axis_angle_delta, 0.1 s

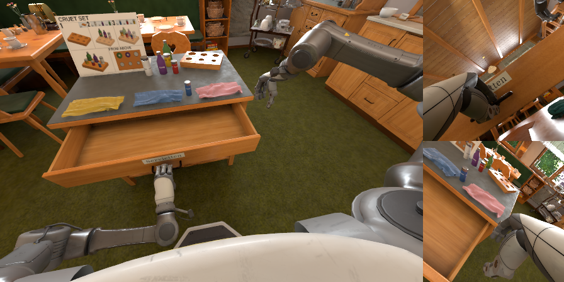R 589 -313 887, -11 -1 -99, 99 13 -11, 55, tips 13 15 134, 25 87 135, 7 87 135, -11 87 132. L 437 120 691, 86 5 -50, -50 -2 -86, 0, tips 18 -48 132, 24 -60 135, 6 -58 135, -12 -63 131. Base. Camera 130 -14 1253, 61 -10 -79, -17 -99 0

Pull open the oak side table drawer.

right position: -0.1 0.0 0.1; gripper: 5.6; thumb: 0.0 0.0 0.1; index: 0.0 0.1 0.0; middle: 0.0 0.0 0.0; ring: 0.1 0.0 0.0
left position: -1.8 -0.1 0.1; rotation: -0.45 -0.74 0.49 0.3; thumb: -0.7 -1.9 -0.9; index: -0.2 1.7 -0.7; middle: 0.0 0.6 -0.3; ring: 0.0 0.6 -0.3
base: 0.0 0.0 0.0
